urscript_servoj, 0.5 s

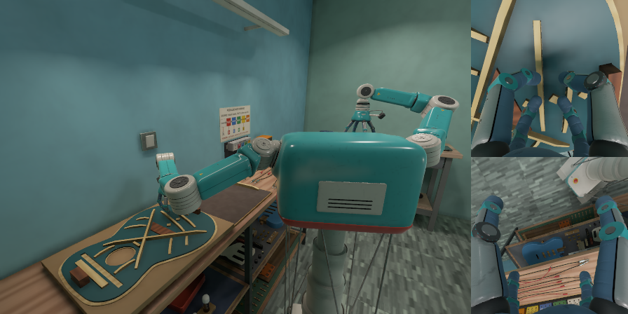R joints 104 64 -63 110 -61 103 164, 371 -195 346, 0 0 -100, 0 100 0, 126, tips 0 -73 123, 72 0 123, 0 72 123, -72 0 123. L joints -59 50 61 110 -103 97 -24, 31 669 81, -1 0 -100, 100 9 -1, 33, tips 0 24 123, 23 0 123, 0 -23 123, -23 0 123. Torso joints 466. Base. Camera -768 257 556, 95 14 -28, 14 -99 -2
servoj([1.8106, 1.1141, -1.1062, 1.9184, -1.0712, 1.8004, 2.8614]) # right
rq_move(0) # right
set_thumb([0.000, -0.073, 0.123]) # right
set_index([0.072, 0.000, 0.123]) # right
set_middle([0.000, 0.072, 0.123]) # right
set_ring([-0.072, 0.000, 0.123]) # right
servoj([-1.0277, 0.8651, 1.0570, 1.9192, -1.8007, 1.6966, -0.4237]) # left
rq_move(188) # left
set_thumb([0.000, 0.024, 0.123]) # left
set_index([0.023, 0.000, 0.123]) # left
set_middle([0.000, -0.023, 0.123]) # left
set_ring([-0.023, 0.000, 0.123]) # left
set_torso([0.466])
set_base([0.000, 0.000, 0.0000])

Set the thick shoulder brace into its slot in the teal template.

servoj([-0.8544, 1.0360, 0.8986, 2.0325, -1.7918, 1.7266, -0.0296]) # left
rq_move(187) # left
set_ring([-0.024, 0.000, 0.123]) # left
set_base([0.000, 0.000, -0.0001])
